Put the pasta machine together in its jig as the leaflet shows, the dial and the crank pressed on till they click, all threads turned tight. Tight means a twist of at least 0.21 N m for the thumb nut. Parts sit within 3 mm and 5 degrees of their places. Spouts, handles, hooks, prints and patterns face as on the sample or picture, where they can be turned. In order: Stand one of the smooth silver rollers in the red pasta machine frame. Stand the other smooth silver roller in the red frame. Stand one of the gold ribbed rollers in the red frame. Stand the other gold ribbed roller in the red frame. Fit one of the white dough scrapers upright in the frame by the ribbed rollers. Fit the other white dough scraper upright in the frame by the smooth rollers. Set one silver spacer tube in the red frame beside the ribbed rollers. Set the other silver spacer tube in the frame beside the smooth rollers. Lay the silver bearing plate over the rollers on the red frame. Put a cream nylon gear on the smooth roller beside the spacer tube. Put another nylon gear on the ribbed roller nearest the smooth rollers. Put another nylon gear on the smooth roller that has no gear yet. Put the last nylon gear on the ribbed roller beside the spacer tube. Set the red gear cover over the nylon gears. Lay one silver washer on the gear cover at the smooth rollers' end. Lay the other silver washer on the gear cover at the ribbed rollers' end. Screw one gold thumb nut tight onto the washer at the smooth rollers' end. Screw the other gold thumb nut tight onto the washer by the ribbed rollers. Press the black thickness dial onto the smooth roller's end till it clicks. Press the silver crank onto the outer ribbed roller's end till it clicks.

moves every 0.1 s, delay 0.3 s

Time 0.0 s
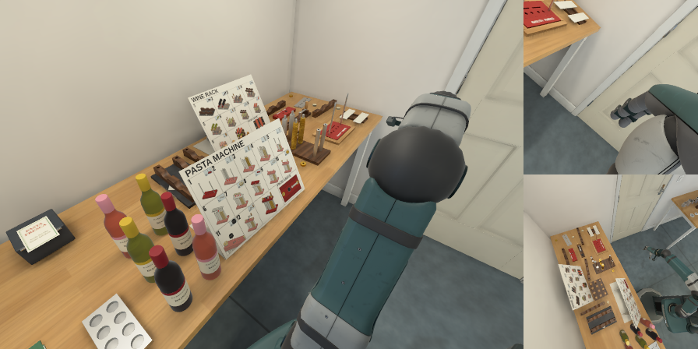C540 R616607400500600500562500578096t515488623i521606624m504606625e547543306 E470540

hold
R500499500
R500496500e500496500
R500492500e500491500
R500487500e500486500
R500484500e500483500
R500480500e500480500
R500476500e500478500
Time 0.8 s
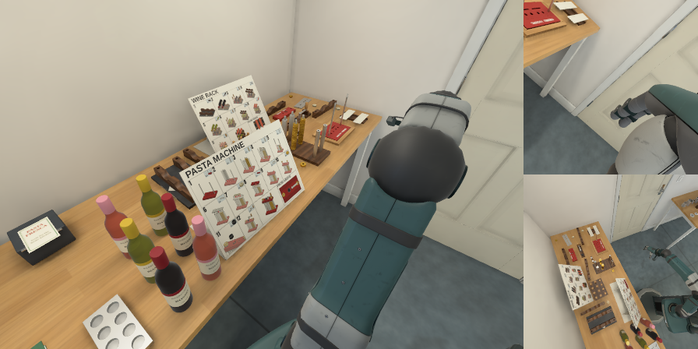C540 R616607400500600500562500578096t515488623i521606624m504606625e547543306 E470540

R500472500e500477499
R500472500e500477499
R500476500e500478500
R500479500e500478500
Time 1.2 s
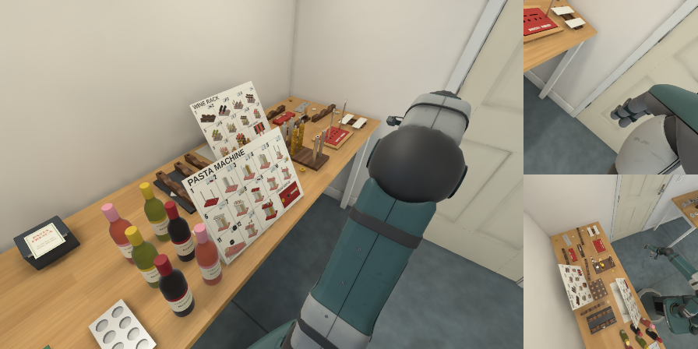C540 R616606400500600500562500578096t515488623i521606624m504606625e547542306 E470540

R500479500e500478500
R500478500e500478500
R500477500e500478500
R500478500e500478500
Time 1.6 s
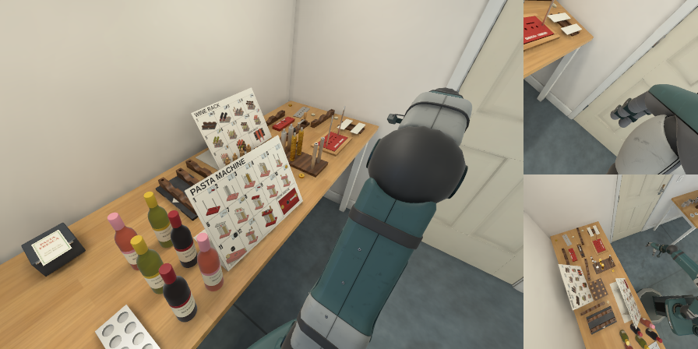C540 R616605400500600500562500578096t515488623i521606624m504606625e547542306 E470540

R500478500e500478500
R500479500e500478500
R500478500e500478500
R500479500e500478500
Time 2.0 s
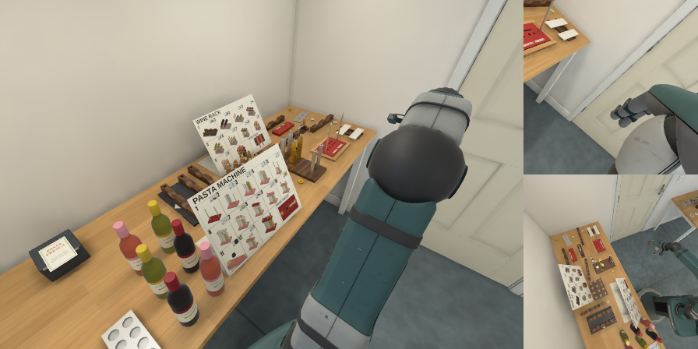C540 R616605400500600500562500578096t515488623i521606624m504606625e547542306 E470540

R500479500e500478500
R500478500e500478500
R500478500e500478500
R500477500e500478500
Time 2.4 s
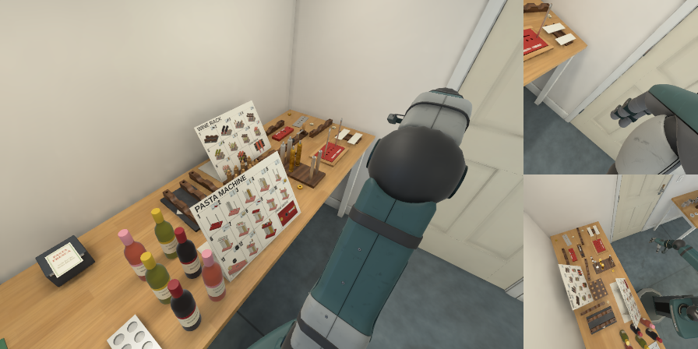C540 R616605400500600500562500578096t515488623i521606624m504606625e547542306 E470540

R500479500e500478500
R500478500e500478500
R500478500e500478500
R500478500e500478500
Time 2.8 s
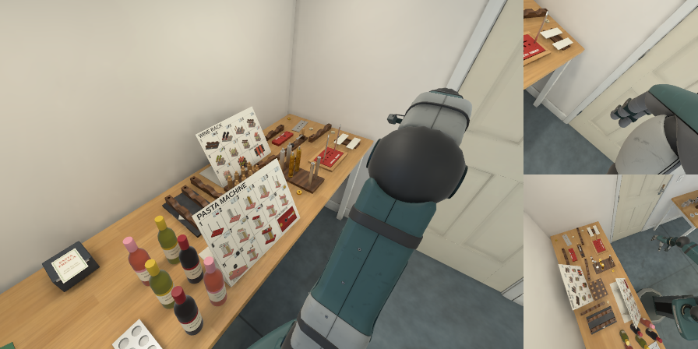C540 R616605400500600500562500578096t515488623i521606624m504606625e547542306 E470540

R499478500e500478500
R500478500e500478500
R500478500e500478500
R500478500e500478500
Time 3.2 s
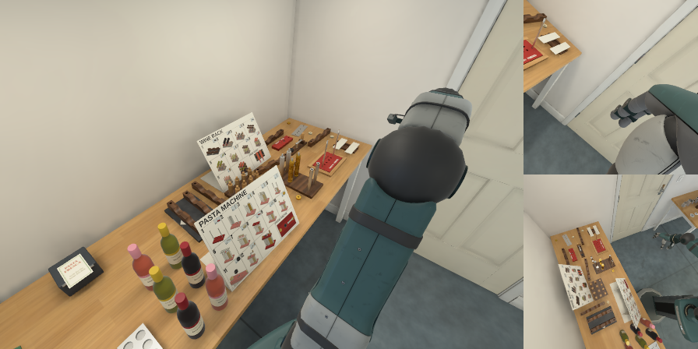C540 R616605400500600500562500578096t515488623i521606624m504606625e547542306 E470540

R500478500e500478500
R500479500e500478500
R500480500e500478500
R500482500e500478500
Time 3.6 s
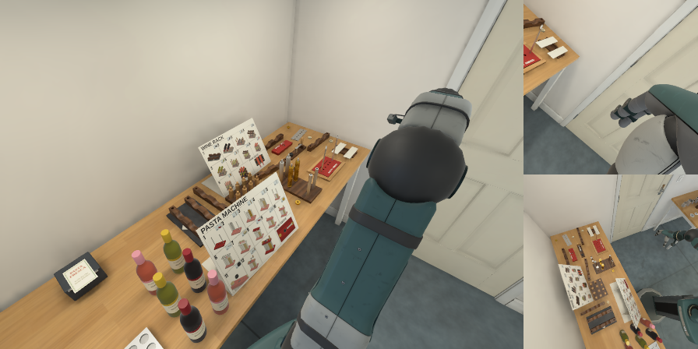C540 R616605400500600500562500578096t515488623i521606624m504606625e547542306 E470540

R500485500e500480500
R500490500e500486500
R500494500
hold
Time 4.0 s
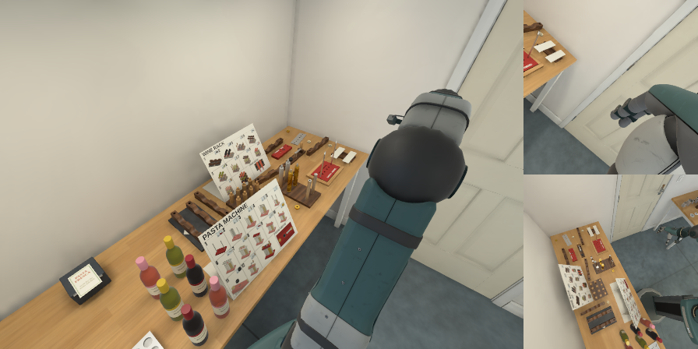C540 R616606400500600500562500578096t515488623i521606624m504606625e547542306 E470540

hold
hold
hold
R495493498500500501500
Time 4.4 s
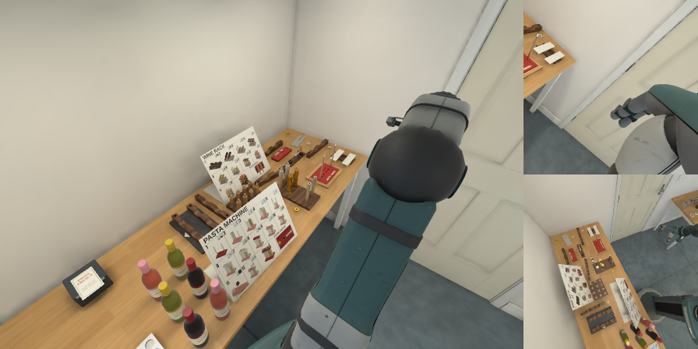C540 R616607400500600500562500578096t515488623i521606624m504606625e547544306 E470540

R489489495499500502500
R478494491498500503500
R468503488497500505500
R458509485496500507500
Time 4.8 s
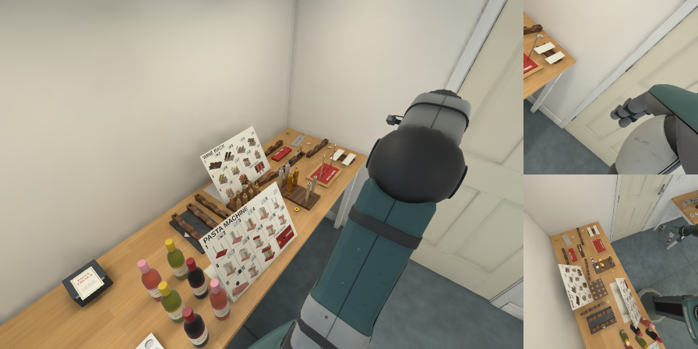C540 R614605399499600500562501578096t515488623i521606624m504606625e546543305 E470540

R451510482495500508500
R447511480495500508500
R446512481494499508500
R446513482494499508500
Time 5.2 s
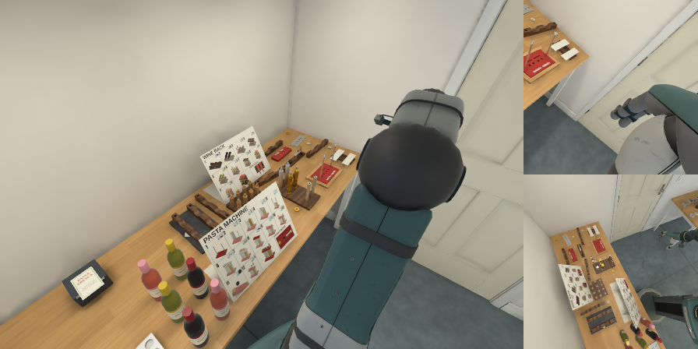C540 R598607393490599495562510578096t515488623i521606624m504606625e539539299 E470540

R447513482493499507500
R446512481493498507500
R446512480493497506500
R447512479493497506500
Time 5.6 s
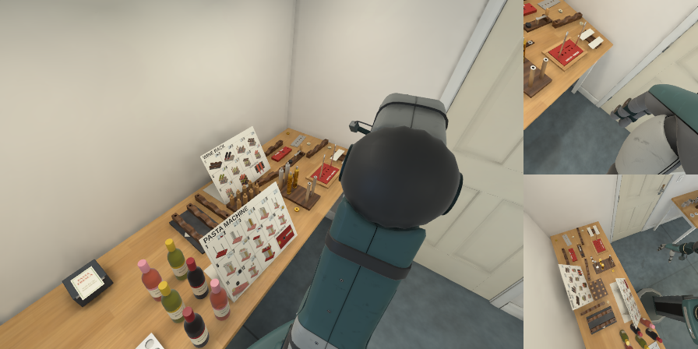C540 R576613385480597487559523577096t515488623i521606624m504606625e531536291 E470540

R447512478493497506500
R447511477492496505500
R447511475492495505500
R448511474492495504500
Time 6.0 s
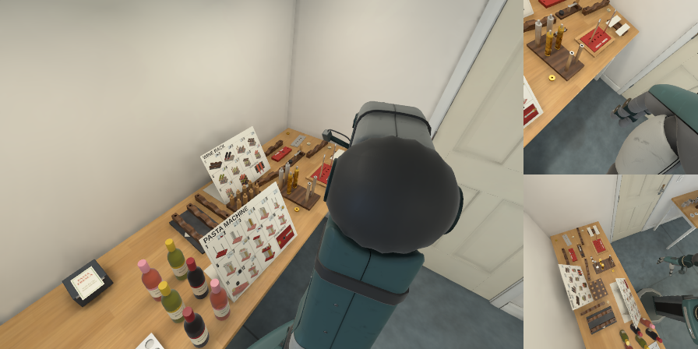C540 R555618376473593477554535577096t515488623i521606624m504606625e526534284 E470540

R448512473492494503500
R449511471493493503500
R449511470493492502500
R450510469492491501500
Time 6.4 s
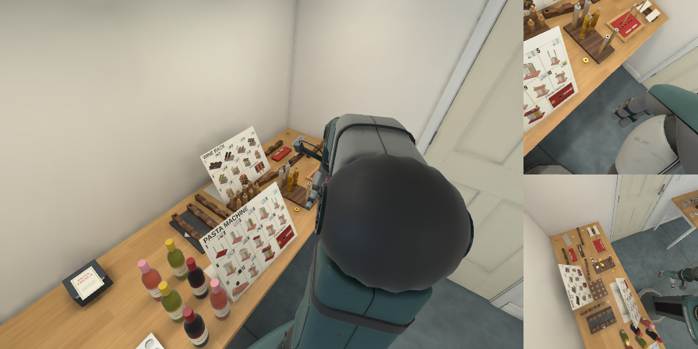C540 R534622364470589465546546576096t515488623i521606624m504606625e523534276 E470540

R451510468492490501500
R452510467492488500500
R452510465493487500500
R453510463493485499500
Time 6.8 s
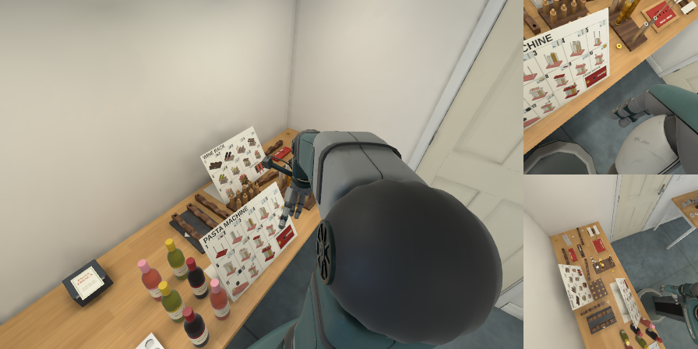C540 R514627351473584453535554576096t515488623i521606624m504606625e523534269 E470540

R454510462493484498500
R456509463494483498500
R457509464495482497500
R459509465495481497500
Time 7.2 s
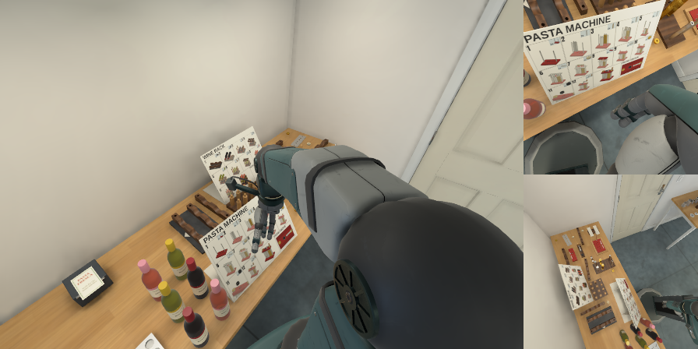C540 R496631335486579440520562576096t515488623i521606624m504606625e526534267 E470540

R461509466495481496500
R462508467496481496500
R462508468496481496500
R461508467497482496500
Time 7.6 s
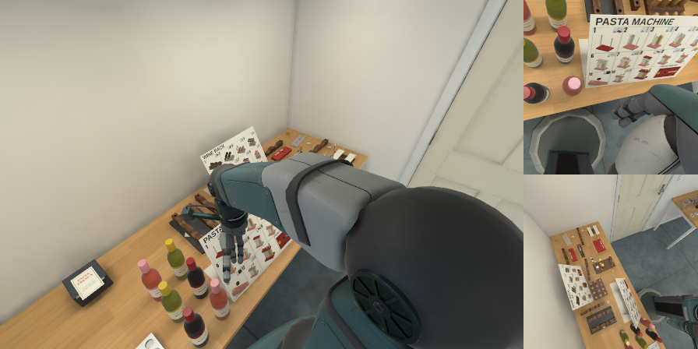C540 R479634319506574433503567574096t515488623i521606624m504606625e526534271 E470540

R460509467497482495500
R458509465497482495500
R457510465498483494500
R458510465499485494500
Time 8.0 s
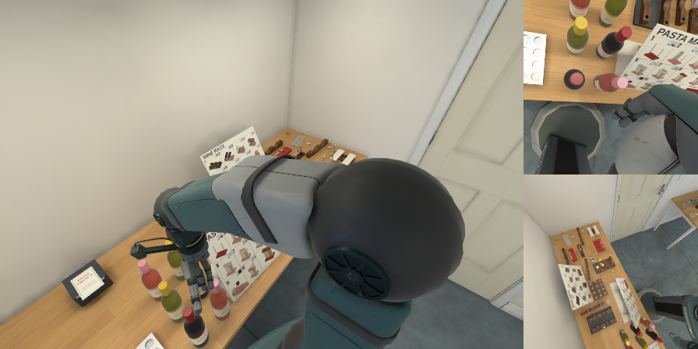C540 R463638304529570434488570570096t515488623i521606624m504606625e519534278 E470540

R460509467499487495500
R468507474499490496500
R477505483499493497500
R488503493
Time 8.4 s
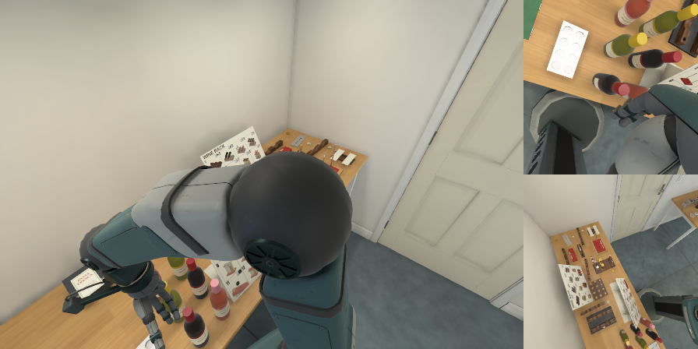C540 R447641288549565442480573565096t515488623i521606624m504606625e502537282 E470540

R496501500500499500500
hold
hold
hold
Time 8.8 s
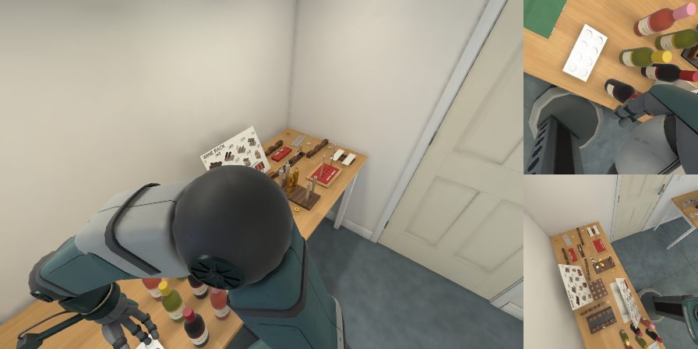C540 R441643283554563445478574563096t515488623i521606624m504606625e495539281 E470540

hold
R500500500 B500500498
B500500493
B500500485
B500500476
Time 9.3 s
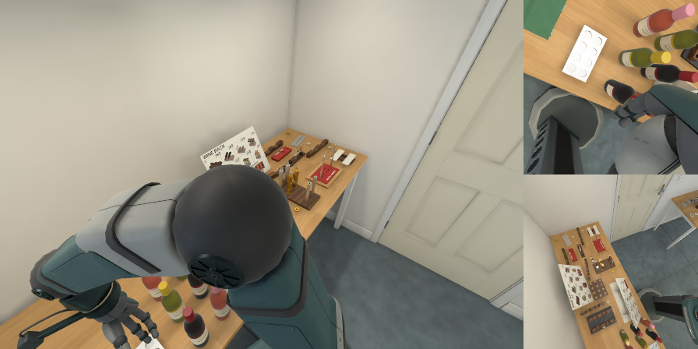C540 R440643284554563445478574563096t515488623i521606624m504606625e495539282 E470540

B500500467
R501500501 B500500459
B500500452
R500500501 B500500445
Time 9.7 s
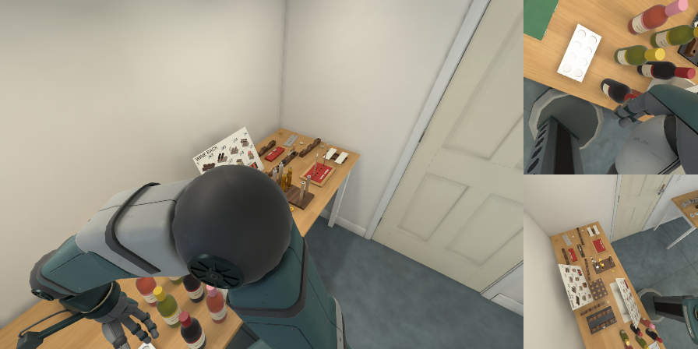C540 R440643284554563445478574563096t515488623i521606624m504606625e495539282 E470540

R500500501 B500500439
B500500433
B500500428
B500500423
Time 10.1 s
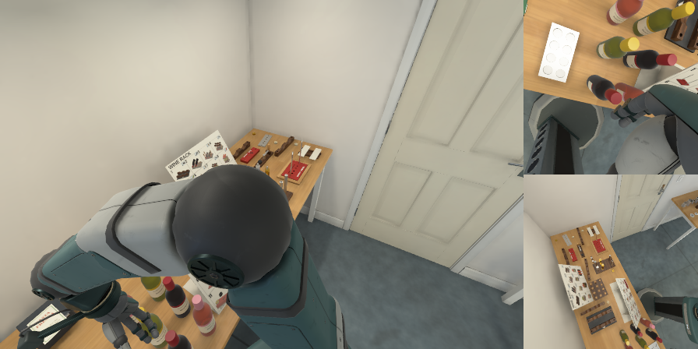C540 R440643284554563445478574563096t515488623i521606624m504606625e495539282 E470540

B500500420
B500500417
B500500414
B500500412
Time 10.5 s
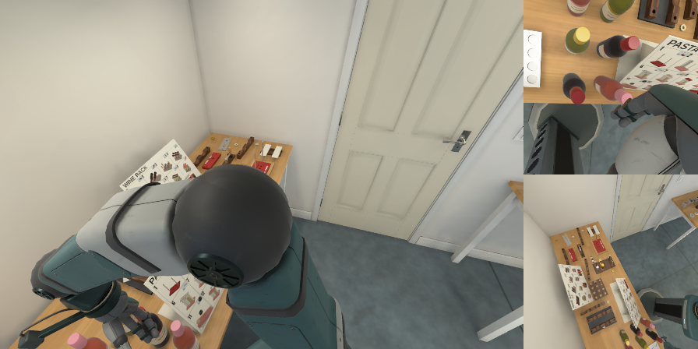C540 R441643284554563445478574563096t515488623i521606624m504606625e495539282 E470540

B500500412
B500500413
B500500413
B500500415
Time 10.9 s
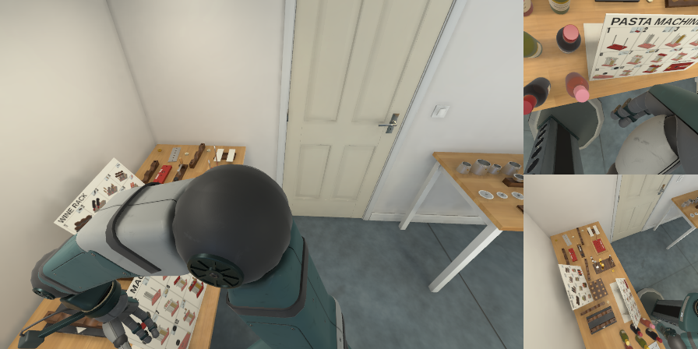C540 R441643284554563445478574563096t515488623i521606624m504606625e495539282 E470540

B500500418
B500500422
B500500426
B500500431
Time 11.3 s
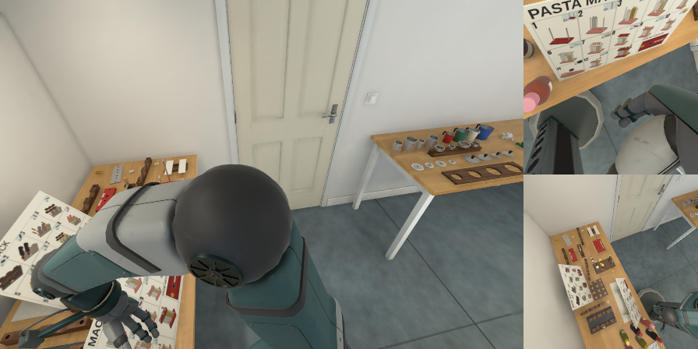C540 R441643284554563445478574563096t515488623i521606624m504606625e495539282 E470540

B500500436
B500500443
B500500449
B500500457
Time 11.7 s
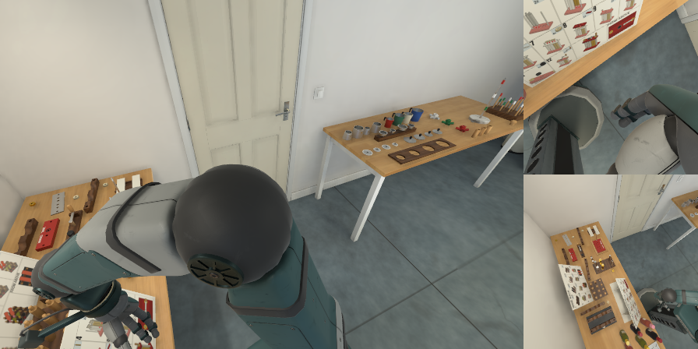C540 R441643284554563445478574563096t515488623i521606624m504606625e495539282 E470540

B500500464
B500500473
B500500481
R500500499 B500500489
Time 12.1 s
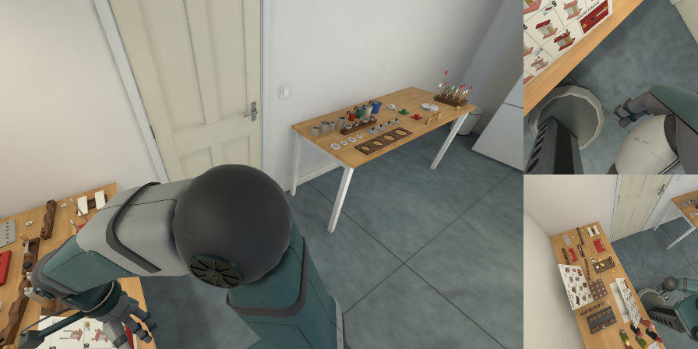C540 R441643284554563445478574563096t515488623i521606624m504606625e495539282 E470540

B501500496
R500500499 B504500501
B509500502
B514500503
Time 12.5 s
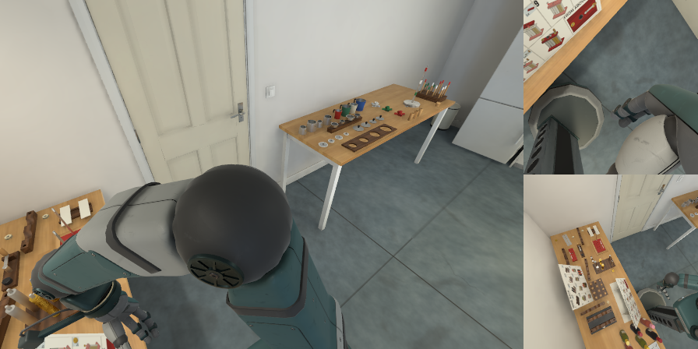C540 R440643284554563445478574563096t515488623i521606624m504606625e495539282 E470540

B519500503
B524500504
B529500504
B534500505
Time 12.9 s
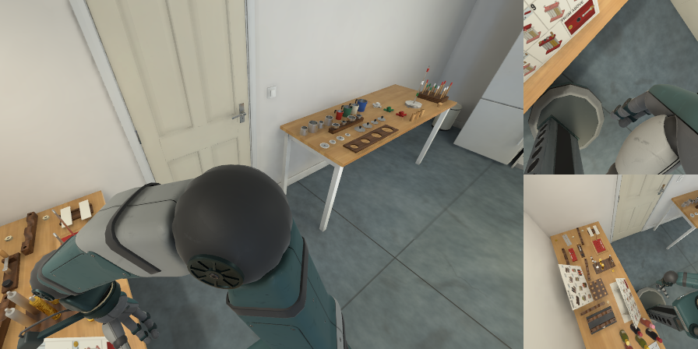C540 R440643284554563445478574563096t515488623i521606624m504606625e495539282 E470540

B539500506
B543500506
B547500507
B551500507
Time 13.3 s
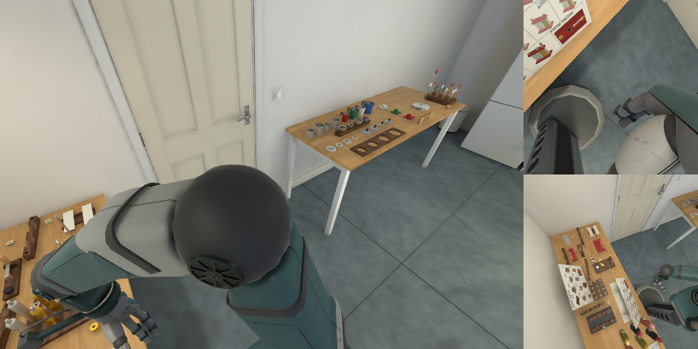C540 R440643284554563445478574563096t515488623i521606624m504606625e494539282 E470540

B555501508
B559501508
B562501508
B566500507
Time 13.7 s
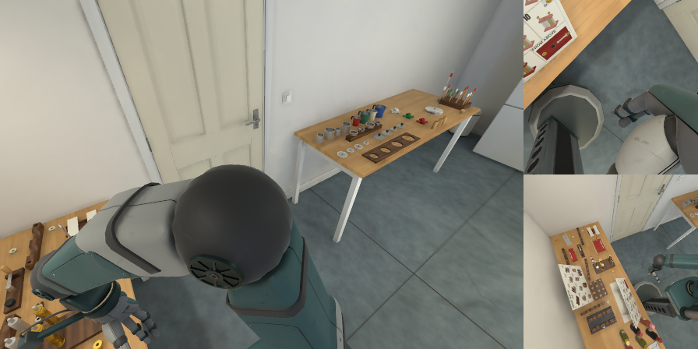C540 R440643284554563445478574563096t515488623i521606624m504606625e494539282 E470540

B568500508
B570501510
B572501511
B575501510
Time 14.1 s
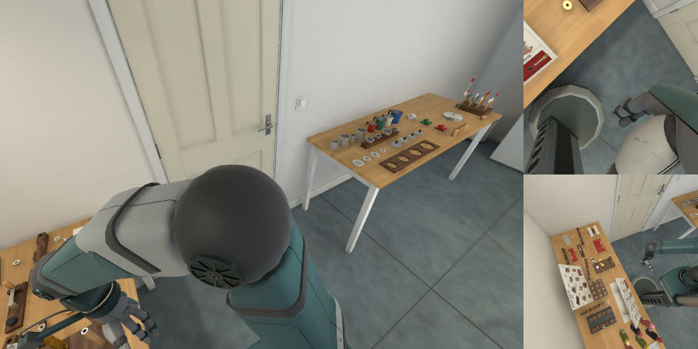C540 R440643284554563445478574563096t515488623i521606624m504606625e495539282 E470540

B577501509
B578501510
B578501509
B579501510
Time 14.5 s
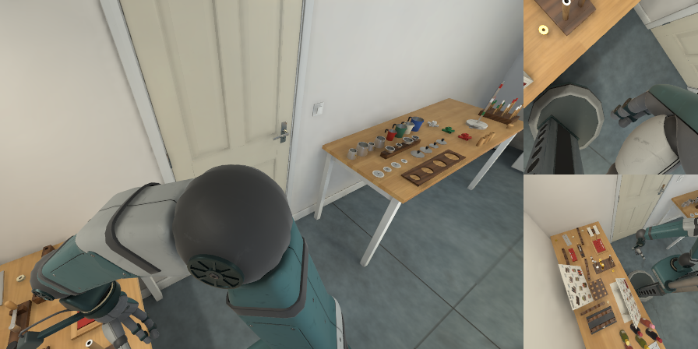C540 R440643284554563445478574563096t515488623i521606624m504606625e495539282 E470540

B579501510
B579501510
B579501510
B578501510
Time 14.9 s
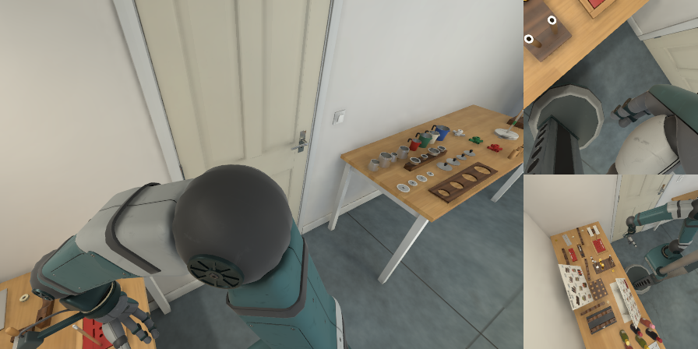C540 R440643284554563445478574563096t515488623i521606624m504606625e495539282 E470540

B577501509
B575501510
B574501510
B571500509
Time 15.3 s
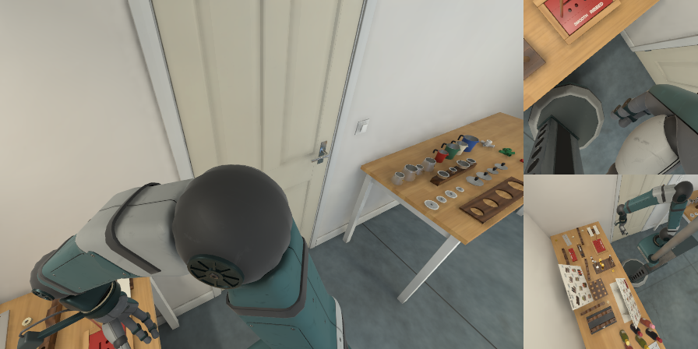C540 R441643284554563445478574563096t515488623i521606624m504606625e495539281 E470540

B569500508
B567500509
B564501510
B560501509
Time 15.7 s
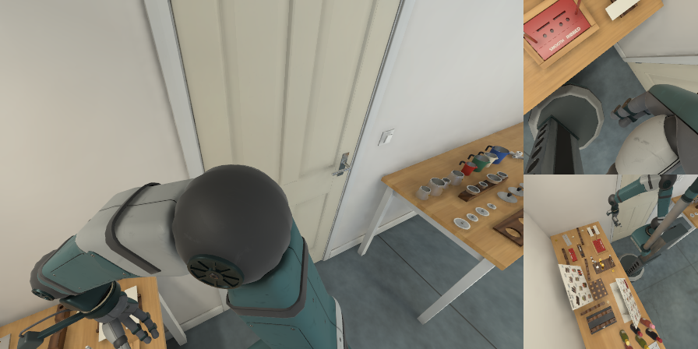C540 R441643284554563445478574563096t515488623i521606624m504606625e495539281 E470540

B556500507
B553500505
B549500507
B545500508
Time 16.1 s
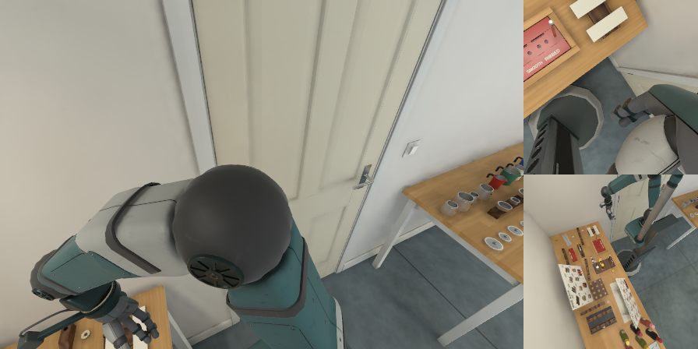C540 R441643284554563445478574563096t515488623i521606624m504606625e495539281 E470540

B540500506
B536500505
B531500505
B526500504
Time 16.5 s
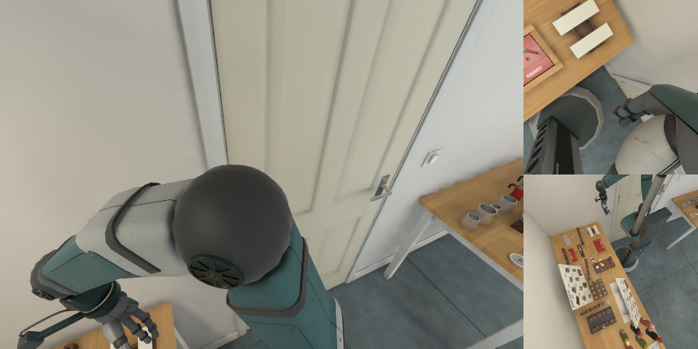C540 R441643284554563445478574563096t515488623i521606624m504606625e495539281 E470540

B521500503
B516500502
B511500502
B506500501
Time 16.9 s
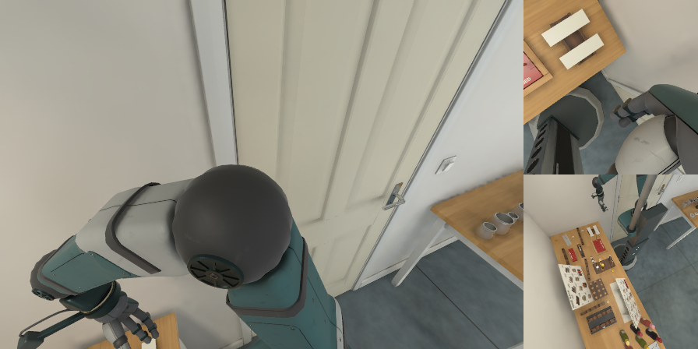C540 R441643284554563445478574563096t515488623i521606624m504606625e495539281 E470540

B502500504
B500500514
B500500529
R500500499 B500500545
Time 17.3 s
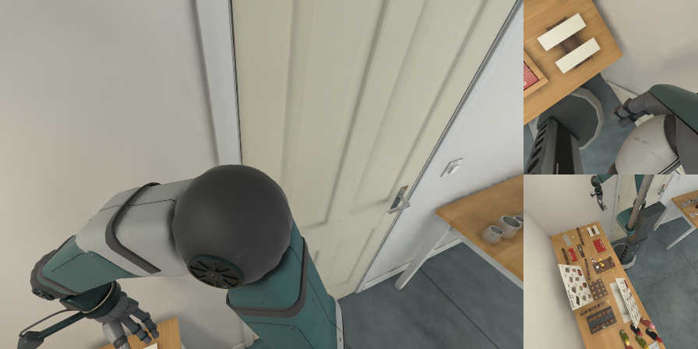C540 R441643284554563445478574563096t515488623i521606624m504606625e495539281 E470540

B500500557
R500500498 B500500567
B500500573
B500500576
